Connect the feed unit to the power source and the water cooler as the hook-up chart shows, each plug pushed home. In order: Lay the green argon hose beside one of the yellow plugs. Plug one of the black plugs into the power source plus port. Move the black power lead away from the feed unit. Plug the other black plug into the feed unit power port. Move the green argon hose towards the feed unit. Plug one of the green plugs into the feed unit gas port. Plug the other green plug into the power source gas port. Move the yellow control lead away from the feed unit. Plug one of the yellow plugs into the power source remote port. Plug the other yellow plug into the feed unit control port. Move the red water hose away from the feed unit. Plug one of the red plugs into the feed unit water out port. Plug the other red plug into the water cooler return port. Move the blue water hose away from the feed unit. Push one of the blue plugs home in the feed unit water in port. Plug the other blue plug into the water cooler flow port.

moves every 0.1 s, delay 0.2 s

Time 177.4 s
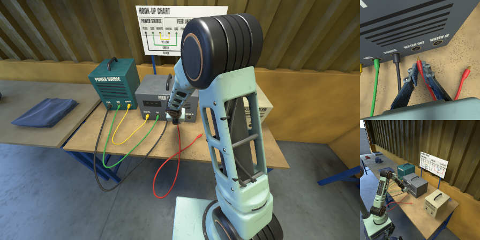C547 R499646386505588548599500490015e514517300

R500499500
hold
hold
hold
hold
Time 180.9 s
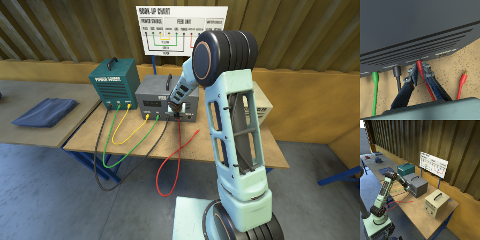C547 R500648397505589545599500490015e520523310

hold
hold
hold
R501500505
R501500500502501500513
R501500499
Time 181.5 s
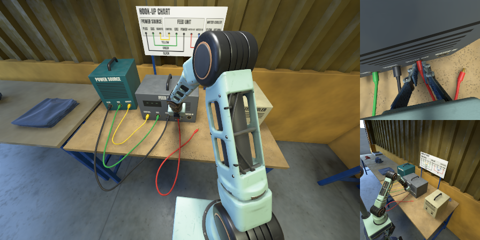C547 R500648397505589545599500490014e520523310

hold
hold
R500498499
R500491494e506494494
R500484488500501500500
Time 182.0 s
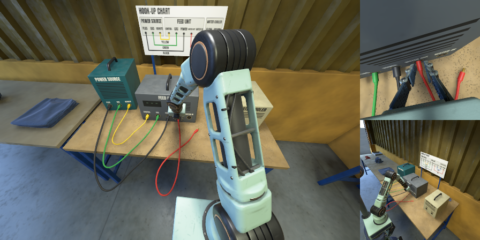C547 R500648396505588546599500489028e518522308

R505479482499507500500
R511480479498512500500
R518486481497515501500
R524494484497517501500
R526500487497517500500
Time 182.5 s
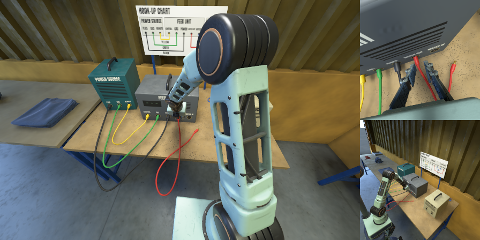C547 R502640389509589545598500480028e521516300

R525503489497517500500
R527506491497518501500
R528508491497518501500
R529510490498517501500
R528513490498515501500
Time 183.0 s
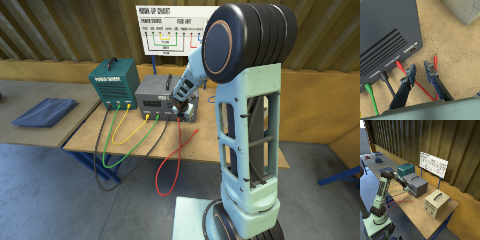C547 R515640381520591535587500450028e522514298

R521518493498510501500
R513520496499506500500
R506513497
R502504499
hold
